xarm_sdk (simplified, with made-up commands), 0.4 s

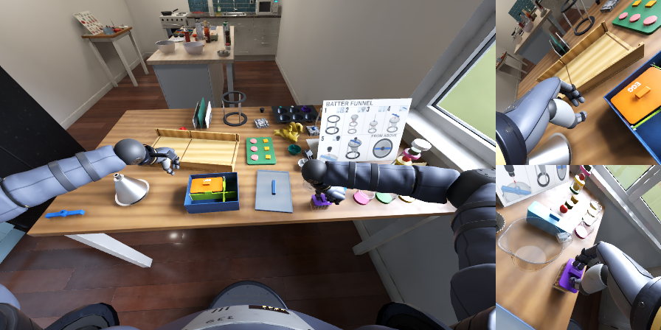R 461 -298 66, 1 0 -100, 9 -100 0, 23, tips 15 28 124, 24 66 125, 7 66 126, -10 41 66, -22 39 59. L 559 300 124, -1 0 -100, -100 7 1, 17, tips 15 -31 124, 24 -62 125, 6 -63 125, -10 -40 66, -22 -39 59. Base. Head 0 49. Camera 128 0 638, 66 0 -75, 0 -100 0
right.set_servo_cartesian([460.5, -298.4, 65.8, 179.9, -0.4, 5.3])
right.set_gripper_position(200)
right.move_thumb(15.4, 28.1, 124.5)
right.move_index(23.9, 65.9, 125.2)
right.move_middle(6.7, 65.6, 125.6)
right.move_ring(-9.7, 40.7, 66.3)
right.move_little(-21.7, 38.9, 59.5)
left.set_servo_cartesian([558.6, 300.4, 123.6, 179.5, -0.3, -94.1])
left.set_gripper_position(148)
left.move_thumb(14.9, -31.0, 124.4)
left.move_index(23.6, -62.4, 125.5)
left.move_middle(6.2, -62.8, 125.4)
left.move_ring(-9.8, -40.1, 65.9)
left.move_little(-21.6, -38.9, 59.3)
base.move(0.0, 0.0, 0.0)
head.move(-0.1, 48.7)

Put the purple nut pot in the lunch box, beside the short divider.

right.set_servo_cartesian([460.4, -298.5, 65.0, 180.0, -0.3, 5.3])
right.set_gripper_position(53)
right.move_thumb(15.5, 36.5, 124.5)
right.move_index(24.0, 57.6, 125.2)
right.move_middle(6.7, 54.9, 125.5)
right.move_ring(-9.7, 40.7, 65.9)
right.move_little(-21.6, 38.8, 59.4)
left.set_servo_cartesian([558.7, 300.4, 123.7, 179.5, -0.3, -94.1])
left.set_gripper_position(151)
left.move_thumb(14.8, -31.0, 124.4)
left.move_index(23.6, -62.5, 125.4)
left.move_middle(6.2, -62.0, 125.5)
left.move_ring(-9.9, -40.2, 65.4)
left.move_little(-21.4, -38.9, 59.4)
